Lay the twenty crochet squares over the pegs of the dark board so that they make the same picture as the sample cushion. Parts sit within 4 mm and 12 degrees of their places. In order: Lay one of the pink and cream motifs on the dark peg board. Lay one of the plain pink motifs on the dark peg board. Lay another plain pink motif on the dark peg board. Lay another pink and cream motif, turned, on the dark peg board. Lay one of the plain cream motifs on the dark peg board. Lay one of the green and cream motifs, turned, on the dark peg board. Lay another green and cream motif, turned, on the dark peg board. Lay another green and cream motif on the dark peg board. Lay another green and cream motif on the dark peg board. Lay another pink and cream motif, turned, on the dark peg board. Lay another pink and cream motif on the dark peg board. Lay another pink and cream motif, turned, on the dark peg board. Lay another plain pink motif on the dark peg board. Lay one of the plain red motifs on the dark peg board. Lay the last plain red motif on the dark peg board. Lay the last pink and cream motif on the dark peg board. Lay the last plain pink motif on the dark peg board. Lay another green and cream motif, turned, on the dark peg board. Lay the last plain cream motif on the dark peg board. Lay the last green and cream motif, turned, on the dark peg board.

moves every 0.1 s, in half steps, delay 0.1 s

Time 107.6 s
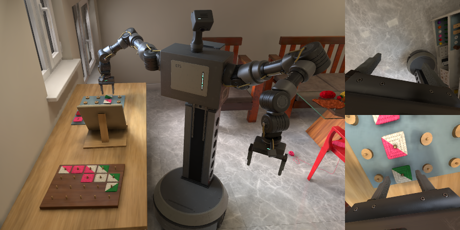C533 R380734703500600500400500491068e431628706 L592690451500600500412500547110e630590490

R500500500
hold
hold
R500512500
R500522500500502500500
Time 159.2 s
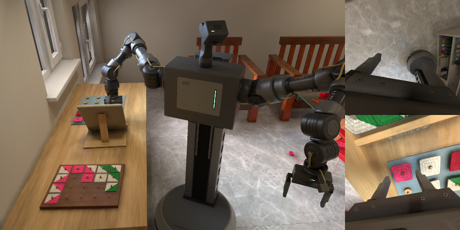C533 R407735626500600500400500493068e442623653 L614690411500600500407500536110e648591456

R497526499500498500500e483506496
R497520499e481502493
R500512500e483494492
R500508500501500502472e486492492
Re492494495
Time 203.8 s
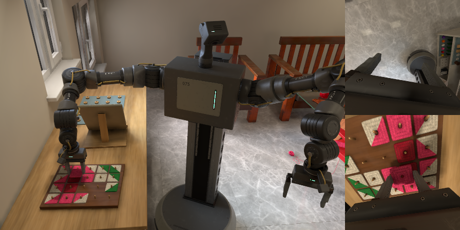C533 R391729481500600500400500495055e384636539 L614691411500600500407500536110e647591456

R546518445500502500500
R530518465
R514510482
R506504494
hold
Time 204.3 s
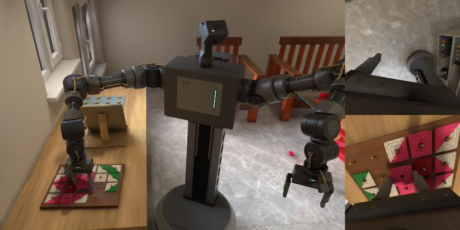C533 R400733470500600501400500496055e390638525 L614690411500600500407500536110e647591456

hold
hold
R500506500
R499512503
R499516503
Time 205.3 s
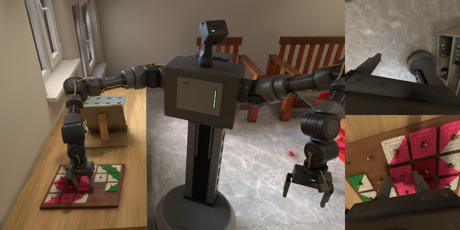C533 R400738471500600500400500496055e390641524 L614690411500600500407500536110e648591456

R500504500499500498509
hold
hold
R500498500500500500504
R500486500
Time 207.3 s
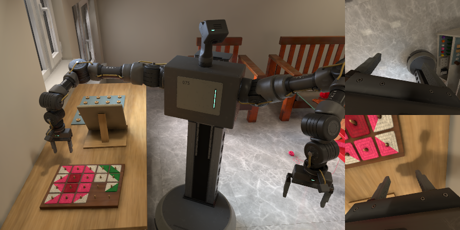C533 R359728524500600500400500494068e381638574 L614690411500600500407500536110e648591455

R452500627
R457500628500498500500
R467500632e529524584
R476500632e530522585
R489502634e538510587
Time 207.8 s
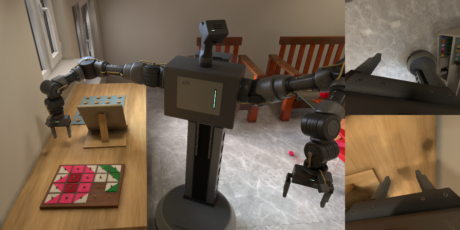C533 R348728556501600499400500493068e386642597 L614690411500600500407500536110e648591455

R500500637e541484585 Le501498502
R514498635e545466583 Le501500502
R521498635e549448578
R527496634e551450570
R532498631500498500500
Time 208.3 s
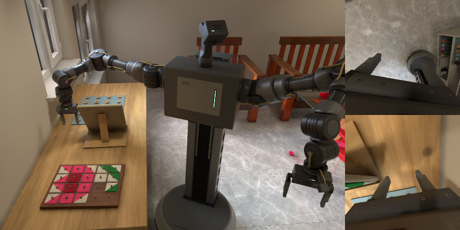C533 R349728590500600500400500493068e396638618 L614690412500600500407500536110e648591456

R536500630
R538502629
R541506630
R542514625e555496551
R540520614501498502500e547506541
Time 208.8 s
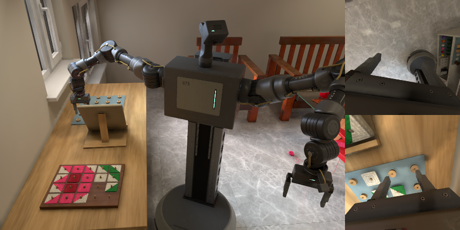C533 R358728623500600500400500492068e410630634 L614690412500600500407500536110e647591456

R534526597
R526526571
R518524548
R509514522
R503506508502500499500
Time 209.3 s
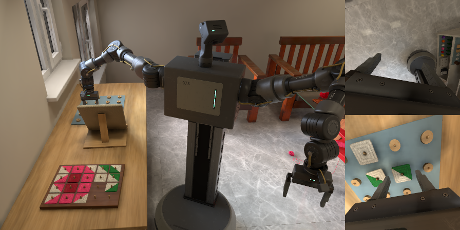C533 R365734643500600500400500491068e418632641 L614690412500600500407500536110e647591456

hold
hold
hold
R500510500
R500522500
R499526498
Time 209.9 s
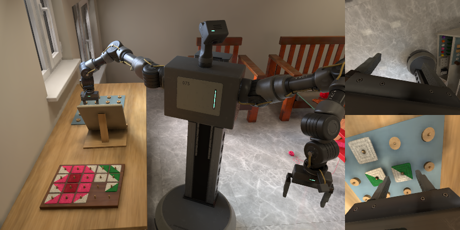C533 R365735643500600500400500491068e418633641 L614690412500600500407500536110e647591456

R499520498500502500500
R500512500
R503508501500500500472
hold
R500502500
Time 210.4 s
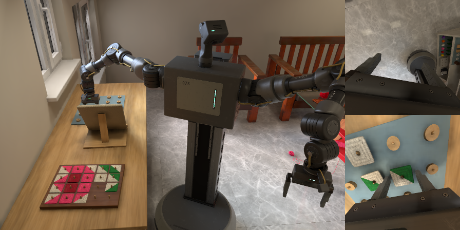C533 R365740643500600500400500492068e417636641 L614690411500600500407500536110e647591456

hold
R500498500
R500486500
R499472498
R494462487
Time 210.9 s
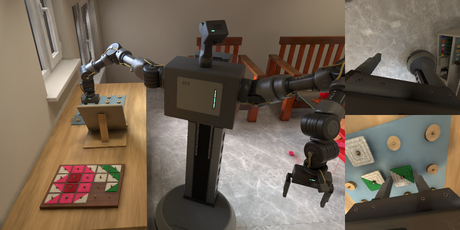C533 R365739643500600500400500492055e417635641 L614690412500600500407500536110e647591456

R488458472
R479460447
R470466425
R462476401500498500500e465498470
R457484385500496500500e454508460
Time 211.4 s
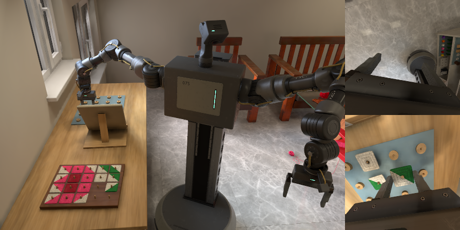C533 R361730633500600500400500492055e415629638 L614690412500600500407500536110e647591456

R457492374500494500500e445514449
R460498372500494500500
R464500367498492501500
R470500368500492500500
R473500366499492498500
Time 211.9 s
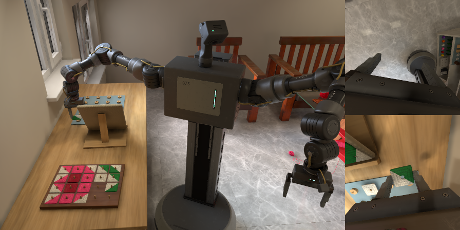C533 R351728603500600500401500487055e402632626 L614690411500600500407500536110e647591456

R477500366500490500500
R483500367500488500500
R489500365498488501500
R494500365498486501500
R501500365500482500500
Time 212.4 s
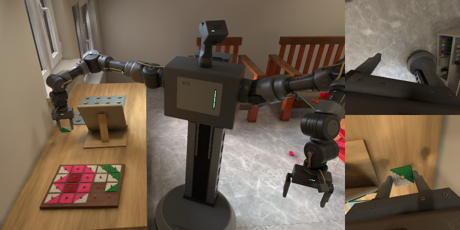C533 R347728569500600500402500478055e389637606 L614690411500600500407500536110e647591456

R512500365500480500500
R524500365500478500500
R535498370500476500500
R545498375500472500500e482510415
R555500376500470500500e489506415
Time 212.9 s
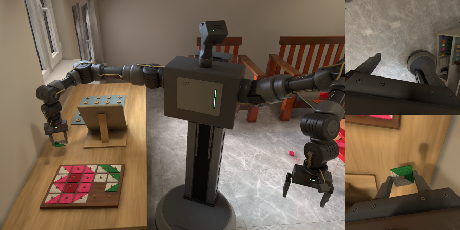C533 R351728535500600500408500461055e382644584 L614690411500600500407500536110e647591456

R561500379500468500500e492496411
R569502384500466500500e496484411 Le499498498
R575500385500462500500e501470407
R579498392500460500500e504462404
R581498395499458498500e510464402 Le498500501
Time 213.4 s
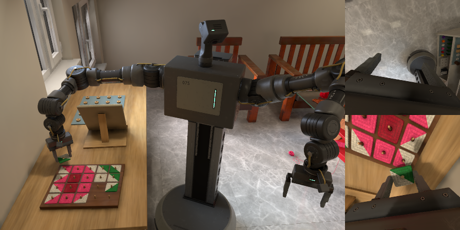C533 R367728505500600500423500436055e380642561 L614690411500600500407500536110e647591455

R584498400499458498500e515476406
R587500401500454500500e521490402
R591500403500452500500e525494404
R593500404500450500500e534496399
R595504410499448498500e538498406
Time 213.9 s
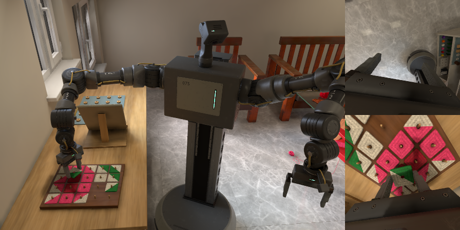C533 R389728480500600500453500412055e385636536 L614690411500600500407500536110e647591456

R593508414499448498500
R584516424500452500500
R574516433500456500500
R556520453500466500500
R536516471499478498500
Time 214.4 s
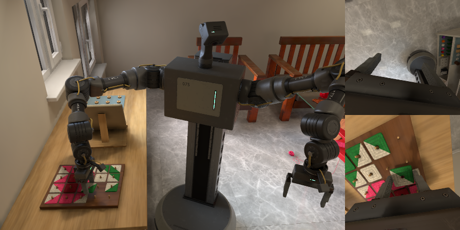C533 R411730460500600501494501400055e396637513 L614690411500600500407500536110e647591456

R517510485497490499500
hold
R501500502500500500500
hold
R500500500
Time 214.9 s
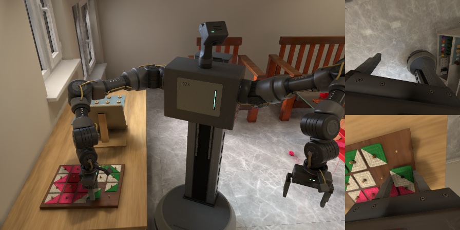C533 R416732456500600500504500400055e399638509 L614690412500600500407500536110e647591456

hold
R500504500
R501508502
R503514501
R502518499
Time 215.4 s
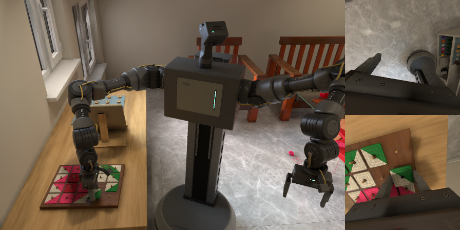C533 R416733456500600500504500400055e400639509 L614690411500600500407500536110e647591456

R500520500
R500524500
R500522500
R500516500
R498506501500500500510
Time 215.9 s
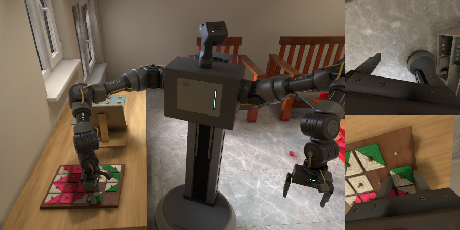C533 R416739456500600500504500400055e400642508 L614690411500600500407500536110e647591456

R500502500500500500509
hold
hold
R500492500500500500504
R498480501
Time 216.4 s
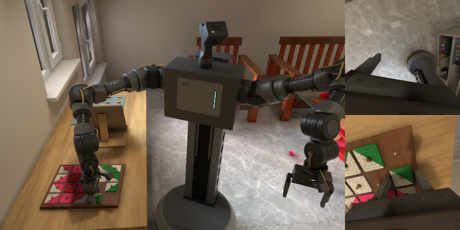C533 R416739456500600500504500400064e400643508 L614690411500600500407500536110e647591456

R494466506500504500500
R486460516500510500500
R474460530500518500500e473472536
R457466548500530500500e465472553
R440472566500540500500e457480571
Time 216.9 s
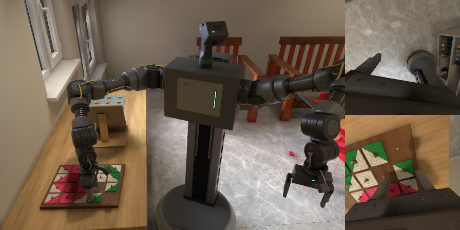C533 R414732459500600500498500400068e397638512 L614690411500600500407500536110e647591456

R426482582500548500500 Le503504501
R418490591500552500500
R415496598500554500500
R416496600500552500500
R418500603502548499500
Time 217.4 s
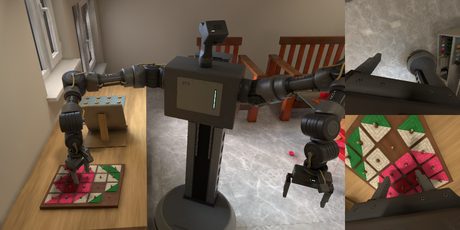C533 R395727478500600500458500409068e386637534 L614690411500600500407500536110e648591456

R421500604502546499500e479500603
R421500604500544500500e487498600
R423500607501542502500
R426500608501540502500
R428500611500538500500
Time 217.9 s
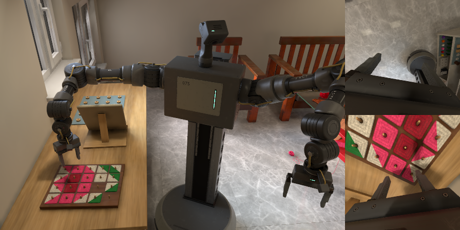C533 R375727504500600500426500433068e380637560 L614690411500600500407500536110e648591456

R429500613500536500500
R434500617500532500500
R436500617501530502500
R443500620501528502500
R450500623500524500500
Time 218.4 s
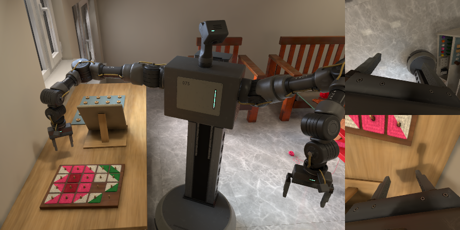C533 R357727532500600500409500458068e382640584 L614690411500600500407500536110e648591456

R457500628500522500500
R465500630500520500500
R477502630503518501500
R488502632503516501500
R500500632500514500500e540478579
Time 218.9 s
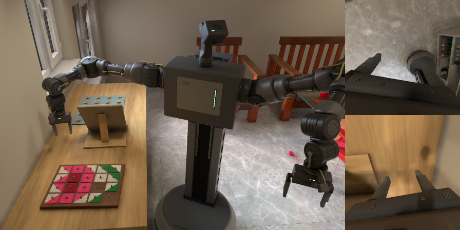C533 R347728564500600500403500476068e388642604 L614690412500600500407500536110e648591456

R513498634500512500500e544456579
R528496629501508502500e549444571
R544498623501508502500
R562498615500508500500
R578498607500508500500
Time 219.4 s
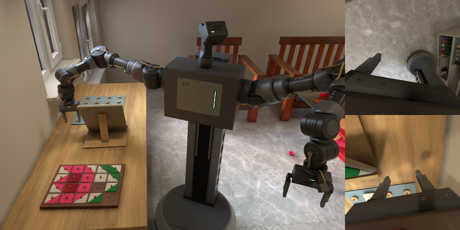C533 R351728597500600500401500486068e400634623 L614690412500600500407500536110e647592456

R593504593500506500500e588482584
R605510581500506500500e592492579
R606518561
R600524546
R580526530499502498500
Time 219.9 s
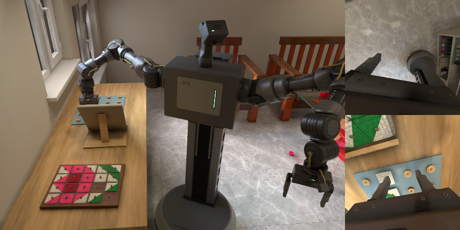C533 R374729619500600500400500491068e421629643 L614690412500600500407500536110e647591455

R558526521
R535520511
R515510505
hold
hold
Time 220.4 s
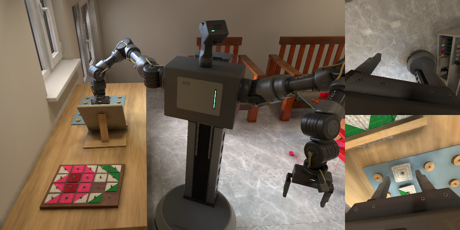C533 R387734624500600500400500492068e431630649 L614690412500600500407500536110e648591456

R500512500
R500522500
R500526500
R498522501
R500514500
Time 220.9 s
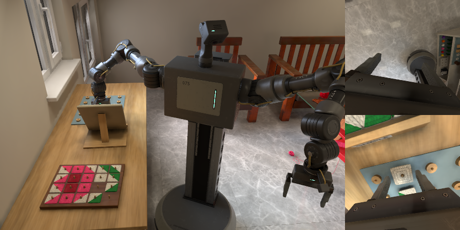C533 R387739625500600500400500492068e430632649 L614690412500600500407500536110e648591456

R500508500501500502472
hold
hold
hold
R500498500
R500486500
